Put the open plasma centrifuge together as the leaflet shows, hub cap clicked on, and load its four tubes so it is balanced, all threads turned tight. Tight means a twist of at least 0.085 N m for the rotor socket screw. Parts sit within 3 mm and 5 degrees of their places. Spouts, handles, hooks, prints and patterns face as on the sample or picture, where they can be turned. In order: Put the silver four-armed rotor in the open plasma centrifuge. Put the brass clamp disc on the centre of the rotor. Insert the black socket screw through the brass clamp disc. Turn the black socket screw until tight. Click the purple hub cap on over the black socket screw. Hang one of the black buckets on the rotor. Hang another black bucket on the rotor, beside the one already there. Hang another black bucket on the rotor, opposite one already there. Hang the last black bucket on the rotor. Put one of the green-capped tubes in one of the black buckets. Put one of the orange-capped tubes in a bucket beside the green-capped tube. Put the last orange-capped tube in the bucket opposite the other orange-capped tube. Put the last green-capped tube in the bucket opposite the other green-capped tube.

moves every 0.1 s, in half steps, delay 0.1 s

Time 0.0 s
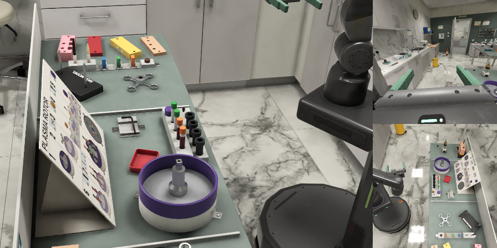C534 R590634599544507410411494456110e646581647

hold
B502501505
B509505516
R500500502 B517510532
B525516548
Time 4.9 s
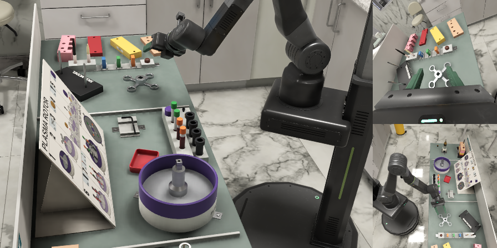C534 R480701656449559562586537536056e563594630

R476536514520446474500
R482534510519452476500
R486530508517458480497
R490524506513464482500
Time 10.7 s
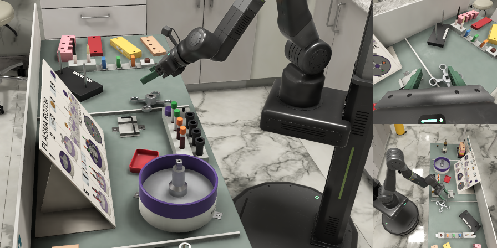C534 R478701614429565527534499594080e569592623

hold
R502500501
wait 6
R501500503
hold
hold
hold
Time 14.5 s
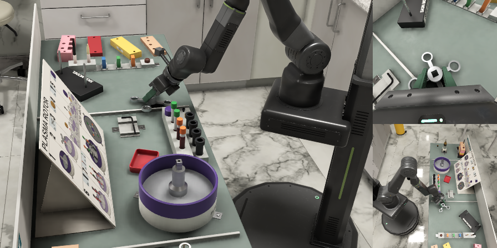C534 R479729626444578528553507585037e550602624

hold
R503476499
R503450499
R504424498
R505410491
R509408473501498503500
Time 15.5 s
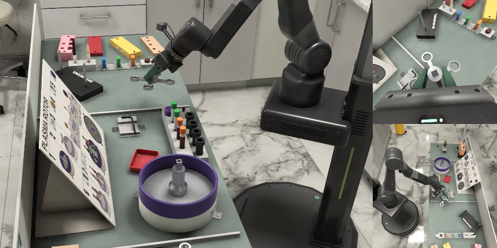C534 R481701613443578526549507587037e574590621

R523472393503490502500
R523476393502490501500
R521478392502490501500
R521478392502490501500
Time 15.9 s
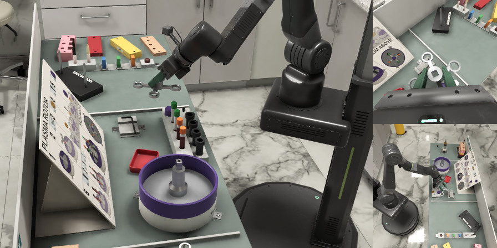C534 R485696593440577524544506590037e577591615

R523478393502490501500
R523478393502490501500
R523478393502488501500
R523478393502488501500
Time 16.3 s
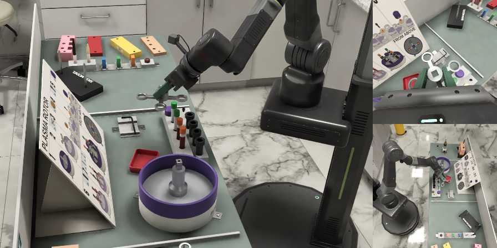C534 R490691567438576520536504593037e581593604

R522476395502490501500
R522476395502490501500
R521478392502490501500
R521478392502490501500
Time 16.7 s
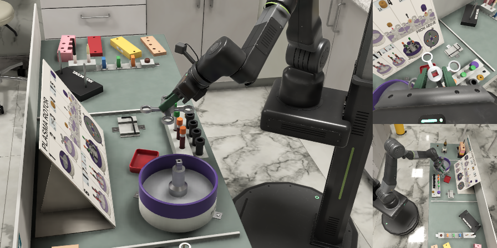C534 R495687544436575517528503596037e582598593

R523478393502490501500
R523476393502488501500
R522478395502490501500
R520484403502490501500
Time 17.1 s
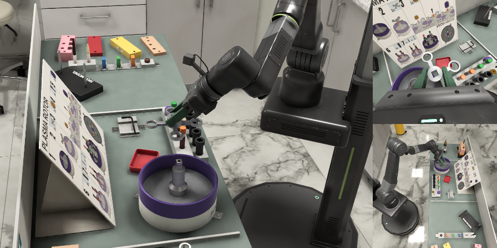C534 R500682520435575513521501598037e584605582

R518494413500490500500
R513514438
R508532463499496502500
R502536485
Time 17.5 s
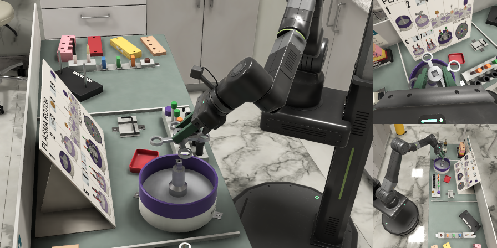C534 R503682504434575511516500599037e584610574

R502526497
R501514503
hold
hold
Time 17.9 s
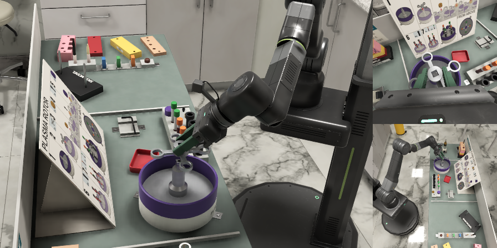C534 R503689502434574510515501599037e584613571

R501498503
hold
hold
R499498502
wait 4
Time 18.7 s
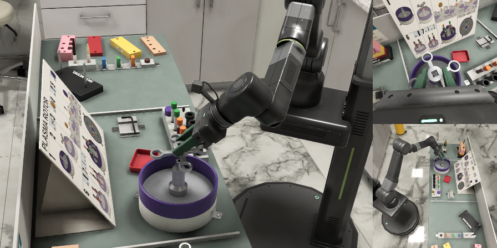C534 R503689502434574510515501599037e584613571

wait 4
R499500502
R498504499501500498500
R499506497
R499508497
R499508497499500497500
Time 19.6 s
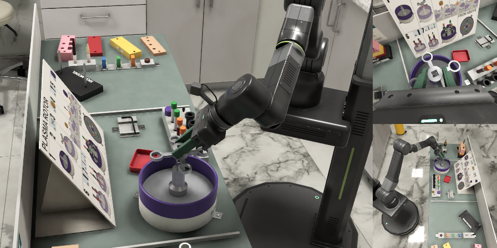C534 R503690501434575510515500599037e583614570

R498508496
R498508496
R500510500
R501510503
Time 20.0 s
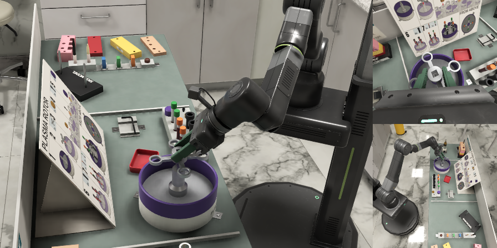C534 R503692500435575510515500599037e583616569

R501508503
R501508503
R501510503
R501510503
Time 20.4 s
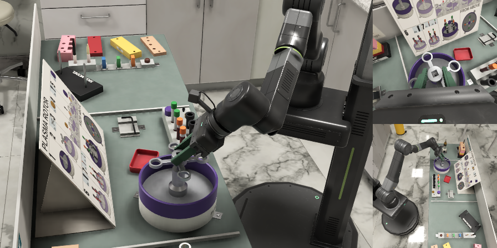C534 R503695500435575510515500599037e582616569

R501508503
R501508503
R501510503
R502510501
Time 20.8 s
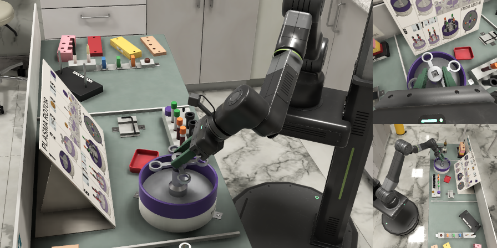C534 R503697501435575510515500599037e582617568

R502510501
R501508503
hold
hold
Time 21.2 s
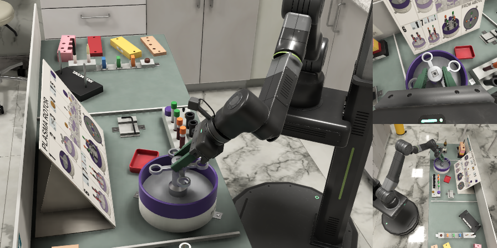C534 R503699501435575510515500599037e582618567

hold
R501498503500500500515
hold
hold
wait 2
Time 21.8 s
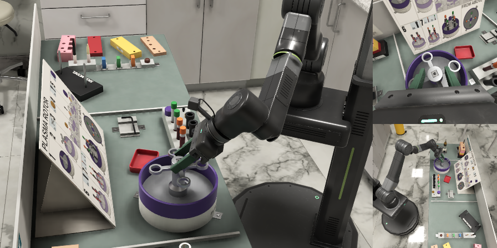C534 R503699501435575510515500599052e582618568

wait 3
R503476502
R507452504
R516430516
R519424534500500500497
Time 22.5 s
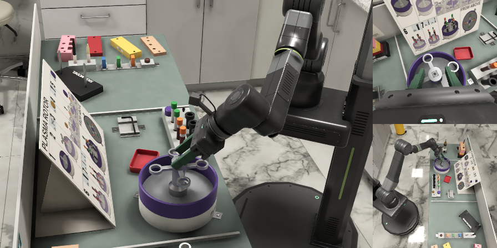C534 R503694501435575510515500599052e583616569

R520442565501502503500
R516474591501504503495
R515504606501506503500
R513520609501506503500
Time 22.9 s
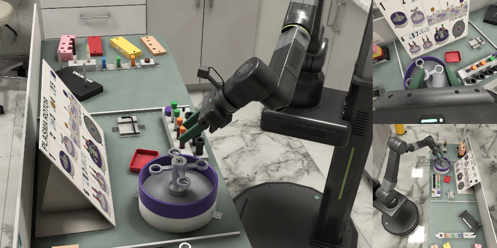C534 R508683516434574511517500599052e588602584

R510528610501504505500
R510530610501504505500
R513530609501504503496
R513528609501506503494
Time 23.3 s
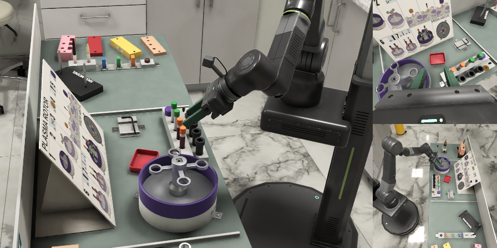C534 R510690539432572514520500598043e590595596

R511528608501506503500
R511528608502504504500
R511528608502504504500
R513528609501504503495
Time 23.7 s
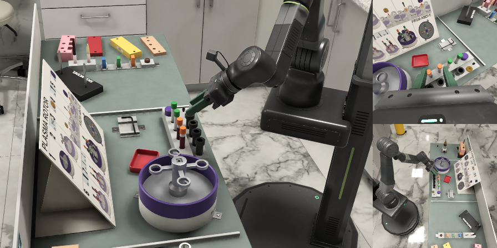C534 R512695559431570516523500597041e590591603

R511528608501506503500
R510530606501506503500
R507534595501504503500
R502540580501502503500
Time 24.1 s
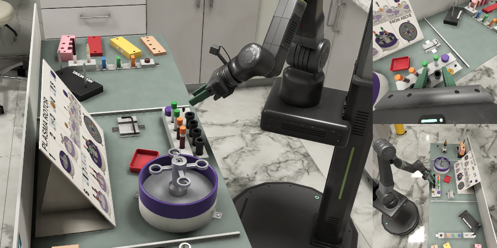C534 R515702584430568519526500596036e589588613

R495546555501502503500
R491550532
R492542514
R494528506
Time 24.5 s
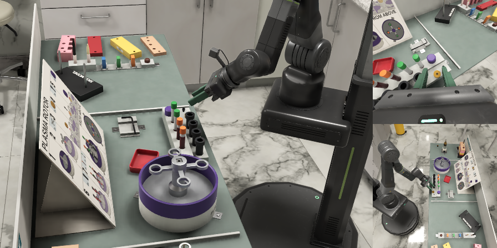C534 R514712594429567520527500596036e580591610

R498512503
hold
hold
R498512503
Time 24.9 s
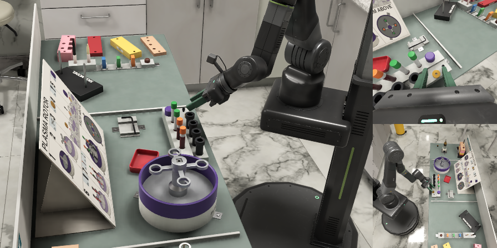C534 R513715594429567520528500596036e578592609

R494526506
R493532508
R493532508
R494528506
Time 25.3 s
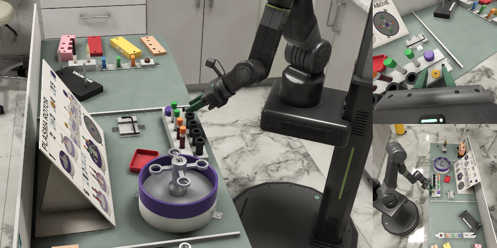C534 R512719595429567521528500596036e573595607

R495524504
R496514502
hold
hold
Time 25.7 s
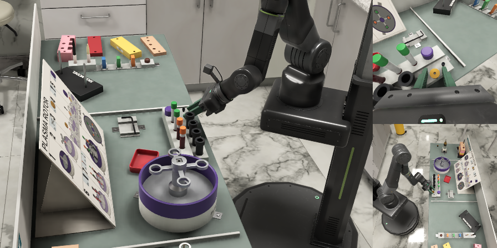C534 R511724595429567521528500596036e568598604

R502498501500500500480
hold
hold
hold
hold
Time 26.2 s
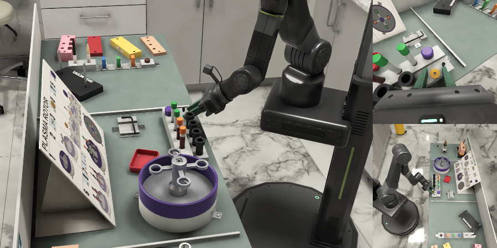C534 R511724595429567521528500596027e568598604

hold
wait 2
R502478501
R502452497
R500428484500498500500
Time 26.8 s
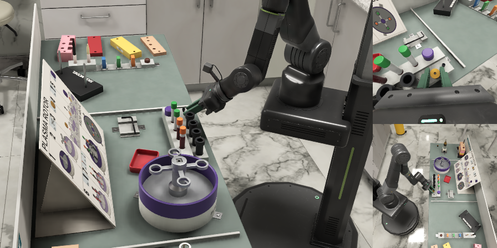C534 R511721595429567521528500596024e569597605

R498418468500496500500
R496422444500494500500
R494434423499492502500
R493452405499490502500
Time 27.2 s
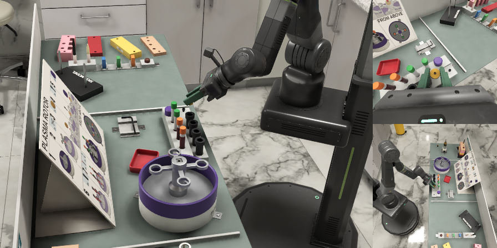C534 R510705586428567518524500597024e583590611

R492464398500488500500
R492470395500488500500
R491470393500488500500
R491470393500488500500
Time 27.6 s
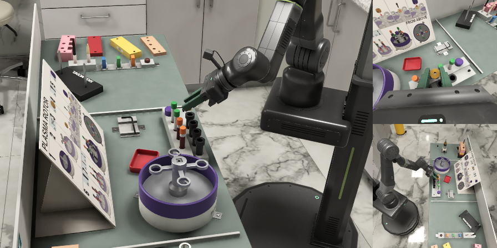C534 R508698564427567512516500599024e587591606

R491472393499486502500
R492472395499486502500
R493470394500488500500
R491470393500488500500
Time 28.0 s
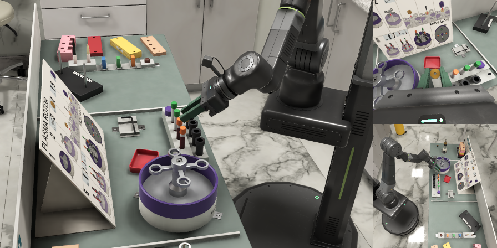C534 R506691538426567505506499600024e588595595

R491472393499488502500
R492472395497488501500
R493472396498486499500
R492476403500488500500
